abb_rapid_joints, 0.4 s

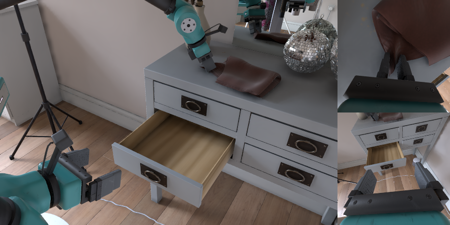R joints 39 37 130 105 57 -8, 464 -305 860, 77 55 -30, 60 -80 7, 94. L joints 4 66 56 155 -31 2, 877 172 820, 48 -6 -88, -13 -99 0, 22. Camera 516 -730 1290, 18 79 -58, 97 -22 0
T_ROB_R: MoveAbsJ [39.1,36.9,130.2,105.3,57.3,-8.2], vmax, fine, tool0;
T_ROB_R: g_MoveTo 94.0;
T_ROB_L: MoveAbsJ [3.5,66.0,55.5,155.1,-30.8,2.4], vmax, fine, tool0;
T_ROB_L: g_MoveTo 21.5;

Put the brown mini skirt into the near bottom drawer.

T_ROB_L: MoveAbsJ [3.6,66.2,55.3,154.9,-30.8,2.5], vmax, fine, tool0;
T_ROB_L: g_MoveTo 6.1;
